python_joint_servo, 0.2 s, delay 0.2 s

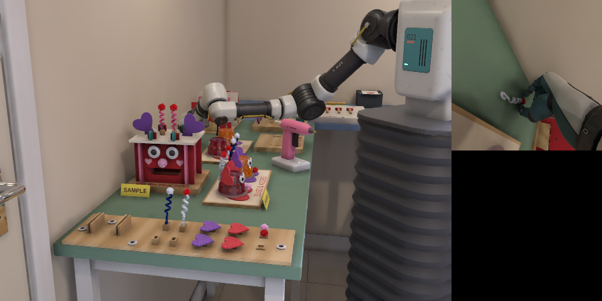R joints 14 41 74 -5 -72 25, 411 -657 14, -34 -41 -84, 77 -64 0, 13, tips 15 27 124, 15 66 125, 7 44 67, -10 42 61, -22 40 55. Torso joints 360. Base. Camera 1101 867 434, -46 -85 -27, -88 48 0
arm.servo_j([0.252, 0.720, 1.299, -0.083, -1.262, 0.438])
arm.gripper.move(0.013)
arm.move_thumb(0.015, 0.027, 0.124)
arm.move_index(0.015, 0.066, 0.125)
arm.move_middle(0.007, 0.044, 0.067)
arm.move_ring(-0.010, 0.042, 0.061)
arm.move_little(-0.022, 0.040, 0.055)
torso.move(0.360)
base.move(0.000, 0.000, 0.000)

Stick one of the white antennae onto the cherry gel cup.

arm.servo_j([0.266, 0.718, 1.351, -0.087, -1.320, 0.428])
arm.gripper.move(0.012)
arm.move_thumb(0.015, 0.028, 0.124)
arm.move_index(0.015, 0.065, 0.125)
arm.move_middle(0.007, 0.044, 0.070)
arm.move_ring(-0.010, 0.042, 0.064)
arm.move_little(-0.021, 0.039, 0.059)
